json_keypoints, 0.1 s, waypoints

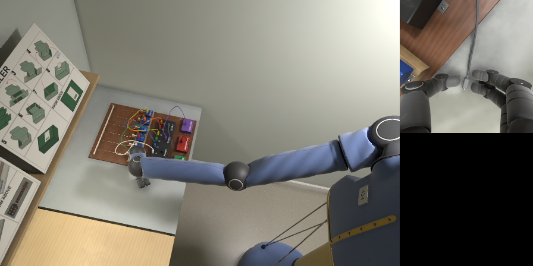R 971 -245 3, 0 0 -100, -64 77 0, 19, tips 0 -22 158, 15 20 160, -15 20 160. Base. Camera 726 438 1557, -1 -56 -83, -98 -16 12
{"arm": {"points": [971.3, -244.3, 123.4, 983.5, -259.6, 3.4, 958.5, -229.4, 3.4], "thumb": [0.0, -21.6, 158.5], "index": [15.2, 20.1, 160.1], "middle": [-15.2, 20.2, 160.1]}, "base": [0.0, 0.0, 0.000]}

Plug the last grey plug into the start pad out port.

{"arm": {"points": [972.2, -243.0, 118.9, 984.3, -258.3, -1.1, 959.6, -228.4, -1.1], "thumb": [0.0, -21.7, 158.5], "index": [15.2, 19.7, 159.9], "middle": [-15.2, 20.3, 160.0]}, "base": [-0.6, -0.1, 0.000]}
